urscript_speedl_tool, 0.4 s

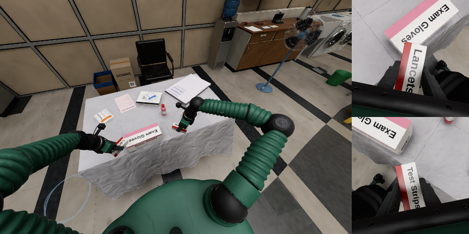R 25 653 425, -29 95 11, 38 0 93, 40. L -342 652 291, 17 93 32, 88 0 -47, 45. Base. Camera 848, 0 79 62, 100 0 0

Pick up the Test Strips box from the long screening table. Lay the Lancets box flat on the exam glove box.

speedl(in_tool([0.001, -0.001, 0.001, 0.03, -0.02, -0.13]), a=5) # right
rq_move(183) # right
speedl(in_tool([0.025, 0.003, 0.011, -0.03, 0.00, 0.08]), a=5) # left
rq_move(170) # left
set_base([0.000, 0.001, 0.000])
